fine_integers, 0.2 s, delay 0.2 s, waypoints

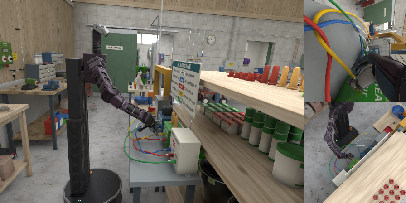R 497 -333 907, 58 3 -81, -6 100 0, 23, tips 13 21 104, 20 57 105, 5 57 105, -8 34 50, -18 33 46. Base. Camera 298 -1486 1431, 13 96 -24, 99 -12 6
49661,-33255,90663,-700,25194,241,2272,1296,2132,10390,1964,5654,10479,472,5674,10464,-842,3437,4981,-1849,3348,4586,0,0,0

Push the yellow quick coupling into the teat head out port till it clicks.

49939,-33327,90714,-551,25082,180,1534,1293,2526,10395,1989,5388,10479,507,5269,10509,-844,3383,5560,-1746,3292,4992,-8,29,1
